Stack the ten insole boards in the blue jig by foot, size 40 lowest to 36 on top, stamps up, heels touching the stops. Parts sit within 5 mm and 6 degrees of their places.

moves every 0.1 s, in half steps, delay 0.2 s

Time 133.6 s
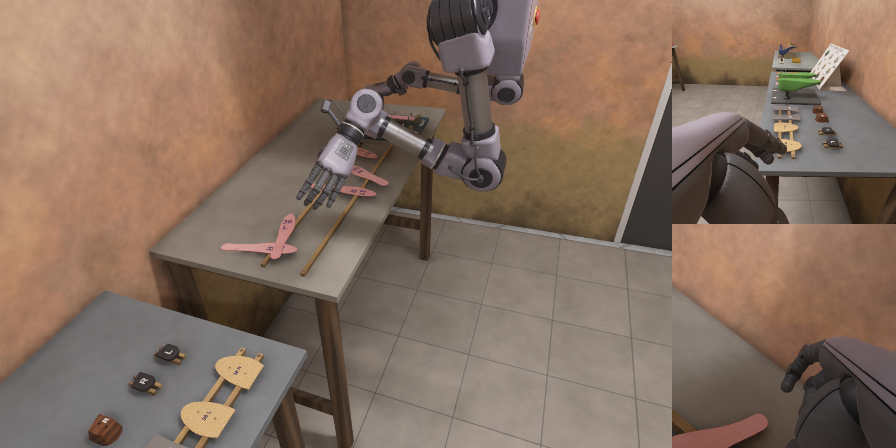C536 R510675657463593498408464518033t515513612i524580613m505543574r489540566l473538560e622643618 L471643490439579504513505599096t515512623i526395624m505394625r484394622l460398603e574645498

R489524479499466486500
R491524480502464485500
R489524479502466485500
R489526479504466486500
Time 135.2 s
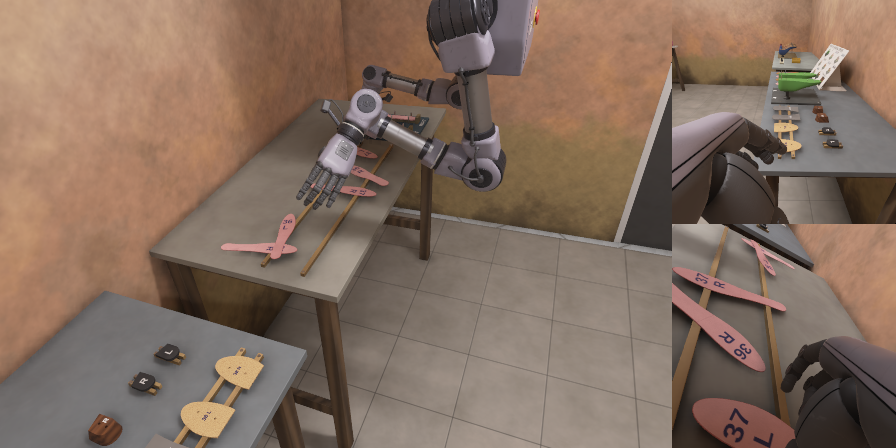C536 R505693642504600494420499440033t515513612i524580613m505543574r489540566l473538560e589645620 L471643490439579504513505599096t515512623i526395624m505394625r484394622l460398603e574645498

R500520500502502501500
R502534501503502499500
R503542499503502499500
R500540500
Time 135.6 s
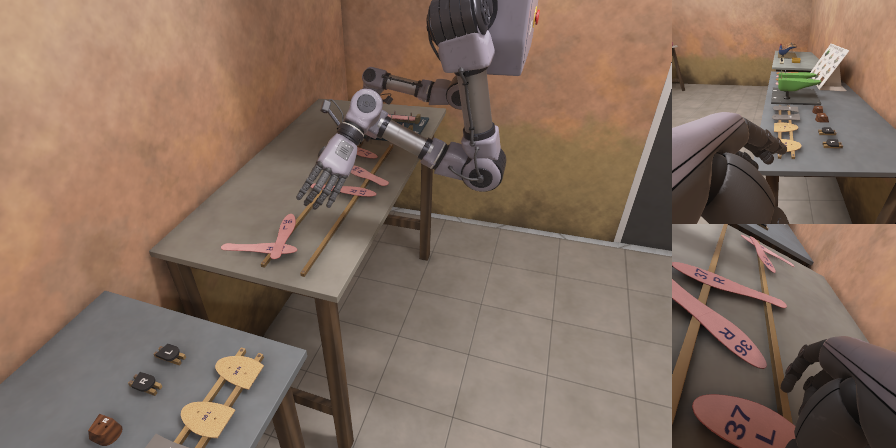C536 R505696642504600494420500441033t515513612i524580613m505543574r489540566l473538560e589645620 L471643490439579504513505599096t515512623i526395624m505394625r484394622l460398603e574645498

R500534500
R499522502
R500512500
hold
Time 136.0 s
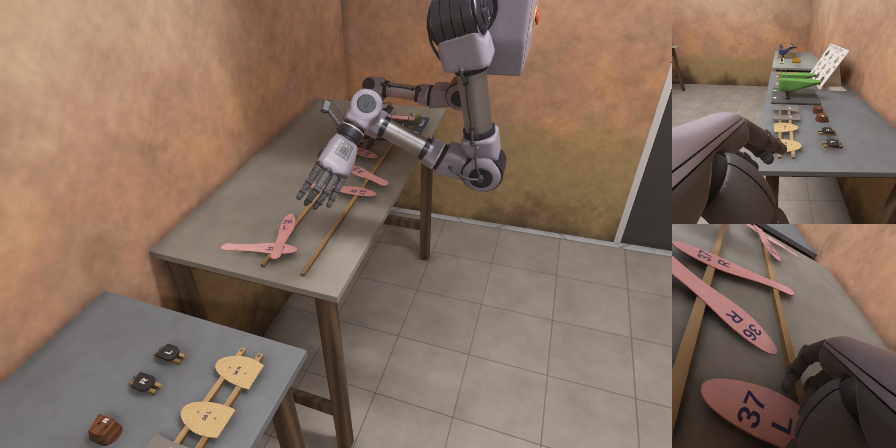C536 R505704642504600495419500441033t515513612i524580613m505543574r489540566l473538560e588645619 L471643490439579504513506599096t515512623i526395624m505394625r484394622l460398603e574645498

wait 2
Rt501502498i500499498
Rt501505496i500496496
Ri500496497
Rt500504498i500496498
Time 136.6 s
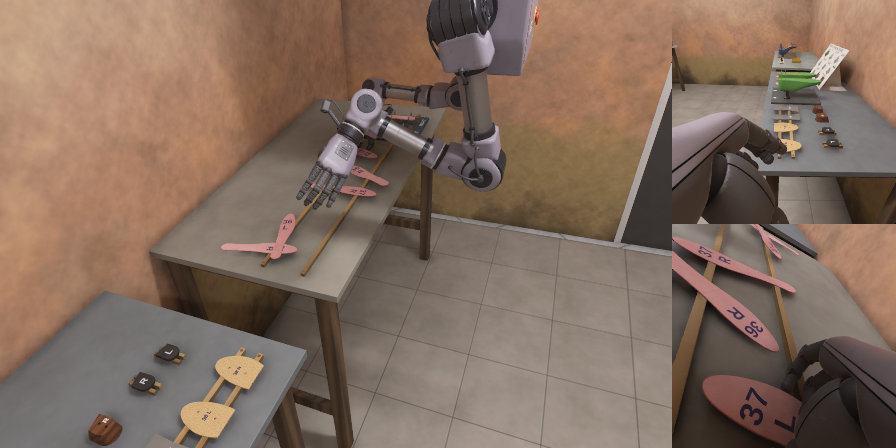C536 R505705642504600495419500441030t516515610i524578611m505543574r489540566l473538560e588645619 L471643490439579504513505599096t515512623i526395624m505394625r484394622l460398603e574645498

Rt500504500i500495500
Rt500506500i500495500
Rt500502500i500499500
Rt500505499i500496499m500500498r500500499l500500498
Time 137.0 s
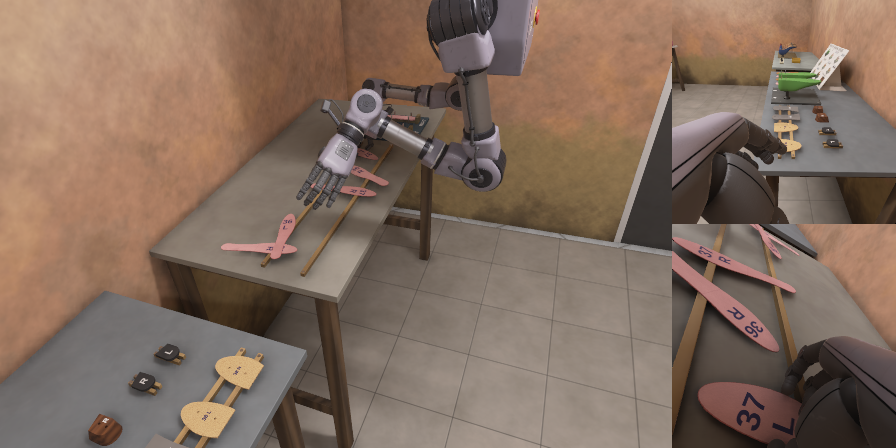C536 R505704642504600495419500441024t516519609i523573610m505543574r489540566l473538560e588645619 L471643490439579504513505599096t515512623i526395624m505394625r484394622l460398603e574645498

Rt500506498i500495498m500500497r500500497
R499496502t500508498i499494498m500500497l500500497
R499488502i500493498m500500497r500500497
R500466500t501509498i499492497m500500497r500500497l500500498
R502448501500502500500i499491497m500500497l500500498
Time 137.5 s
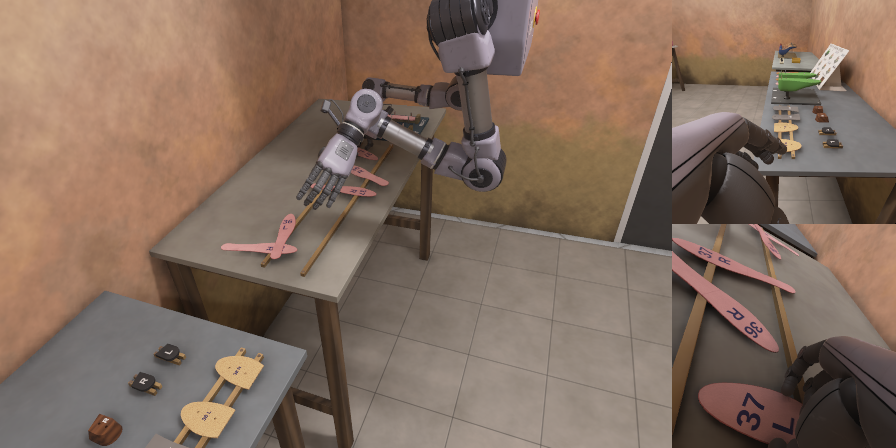C536 R505703643504600495419500441023t515520609i523573610m505543571r489540563l473538557e588645619 L471643490439579504513505599096t515512623i526395624m505394625r484394622l460398603e574645498

R502440504497508501500t502510497m500500497r500500497l500500498
R502444508495514501500
R504458516493524503500m500500497r500501497l500501498
R505470522491534507500
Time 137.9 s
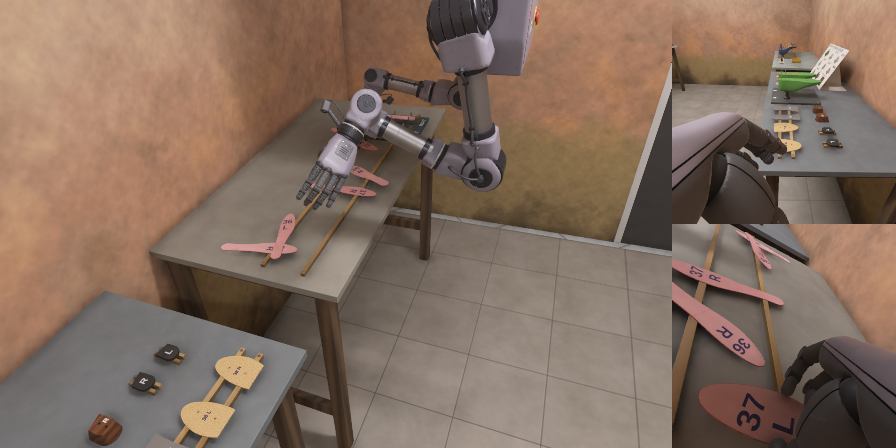C536 R506694643503600494417499444023t515520609i523573610m505543567r489540560l473538555e590645620 L471643490439579504513505599096t515512623i526395624m505394625r484394622l460398603e574645498

R509480524489538507500m500500497r500501498l500501498
R509480524489538507500
R507480523490538508500
R508480521491540511500m500501499r500501499l500501499
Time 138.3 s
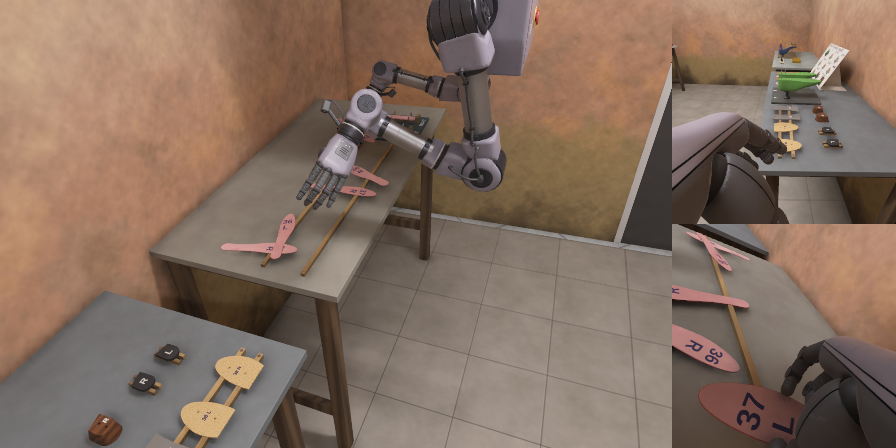C536 R507687647497599488406493465023t515520609i523573610m505543564r488541557l473539553e598645623 L471643490439579504514505599096t515512623i526395624m505394625r484394622l460398603e574645498

R508480521493538512500
R508480521494538510500
R507480523494538510500
R508480521494540510500
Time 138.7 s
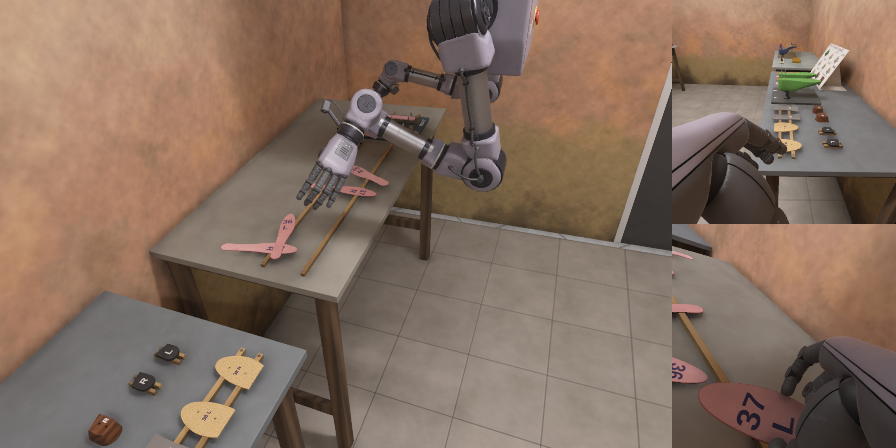C536 R508682652485597484401484497024t515520609i523573610m505544563r488542556l472540552e610644625 L471643490439579504513505599096t515512623i526395624m505394625r484394622l460398603e574645498

R511482521496538511500
R509482520497538512500
R508480521497538512500
R507480520497538512500
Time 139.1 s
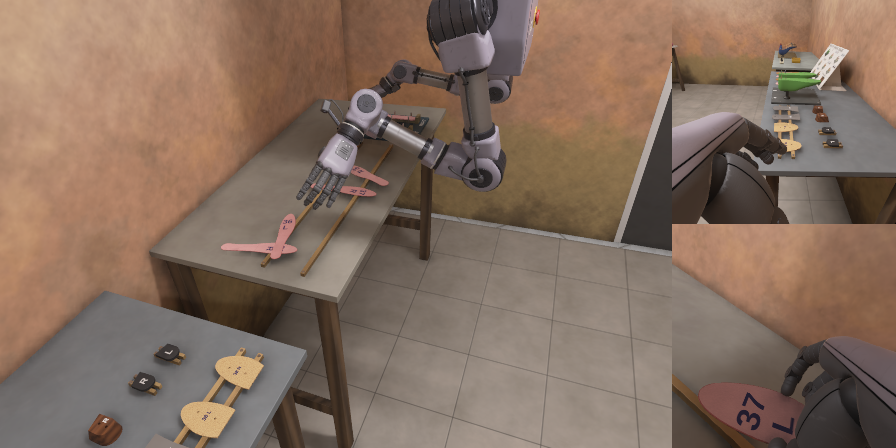C536 R509678657472595486406476525024t515520609i523573610m505544563r488542556l472540551e617643621 L471643490439579504513505599096t515512623i526395624m505394625r484394622l460398603e574645498

R508482519499540513500
R508482519501540514500
R509482517502538513500
R508480519502538513500
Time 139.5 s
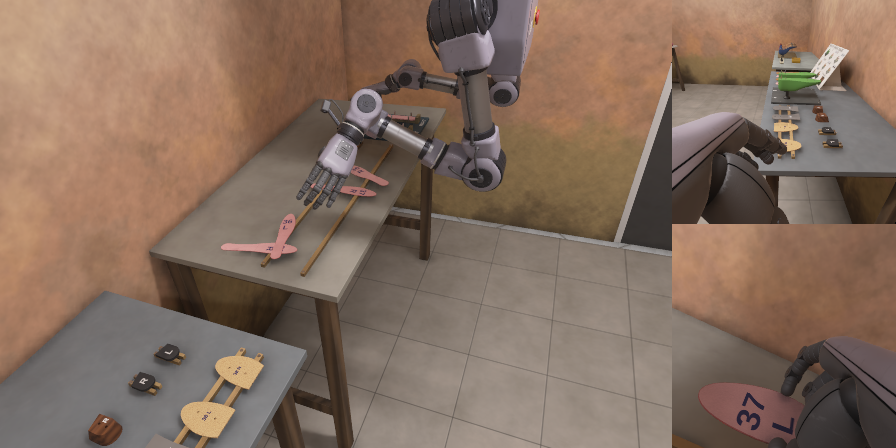C536 R511674661461592494419469550024t515520609i523573610m505544563r488542556l472540551e620644614 L471643490439579504513505599096t515512623i526395624m505394625r484394622l460398603e574645498

R508480519502538513500
R506482517503538511500
R505482519504540512500
R505480519504540512500
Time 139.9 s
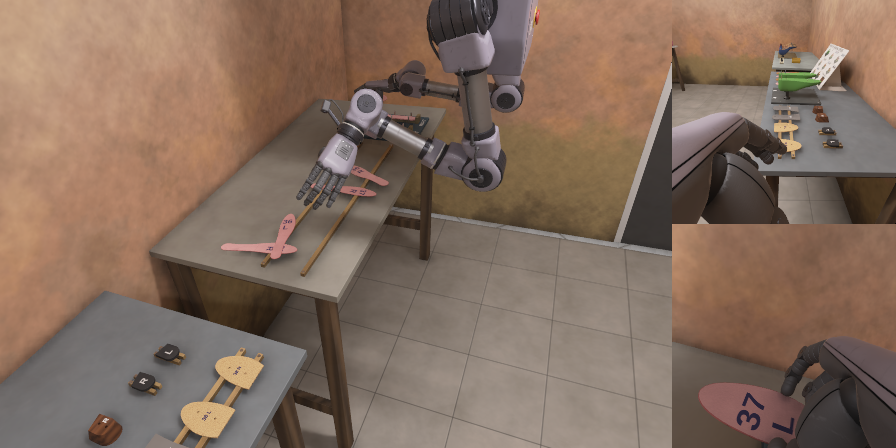C536 R512669666453588507439462569024t515520609i523573610m505544563r488542556l472540551e619645604 L471643490439579504513505599096t515512623i526395624m505394625r484394622l460398603e574645498

R506480517507538511500
R506480517507538511500
R504482516507538511500
R505482519508538510500
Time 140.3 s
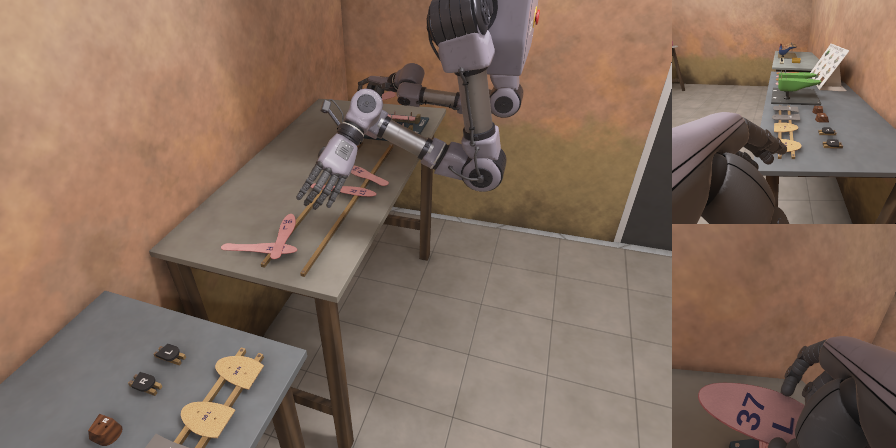C536 R513665670450583524463455581024t515520609i523573610m505544563r488542556l472540551e616645598 L471643490439579504513506599096t515512623i526395624m505394625r484394622l460398603e574645498

R503486514508530507500
R503488511504520505500
R501494505502510504500
hold
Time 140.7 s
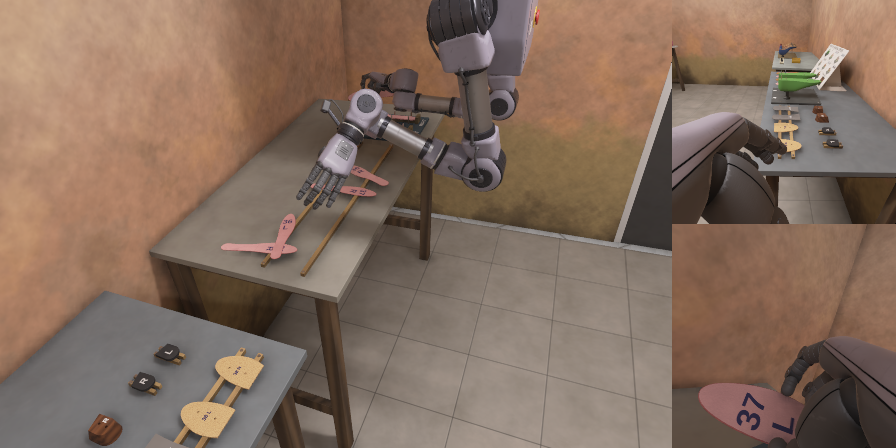C536 R514662674452579538484450585024t515520609i523573610m505544563r488542556l472540551e611646595 L471643490439579504513506599096t515512623i526395624m505394625r484394622l460398603e574645498

hold
hold
R501506503498506496500
R500512507494512494500
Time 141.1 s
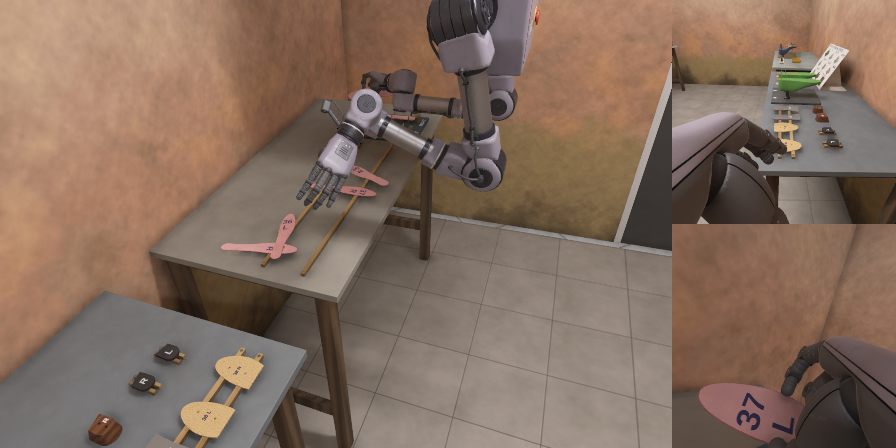C536 R514662674452578539486449585024t515520609i523573610m505544563r488542556l472540551e611646595 L471643490439579504513505599096t515512623i526395624m505394625r484394622l460398603e574645498

R498520511489520491500
R498524515486526489500
R500530516482530487500
R500530516482530487500
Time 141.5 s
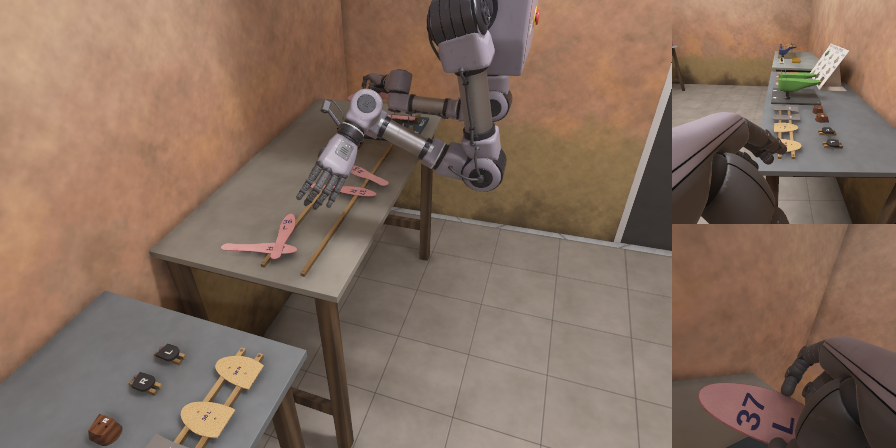C536 R514666676462584539495456590024t515520609i523573610m505544563r488542556l472540551e604647595 L471643490439579504513506599096t515512623i526395624m505394625r484394622l460398603e574645498

R501532517482530487500
R500530519481530489500
R500532519480532490500
R500532519479532492500
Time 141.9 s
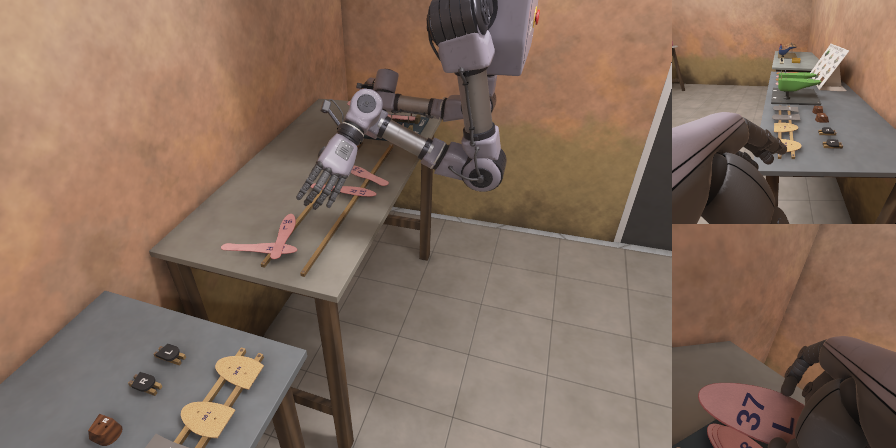C536 R515672679476590535509466594024t515520609i523573610m505544563r488542556l472540551e596647597 L471643490439579504513505599096t515512623i526395624m505394625r484394622l460398603e574645498

R502532520479532492500
R502532520478530494500
R500532519479530497500
R503530518479530497500
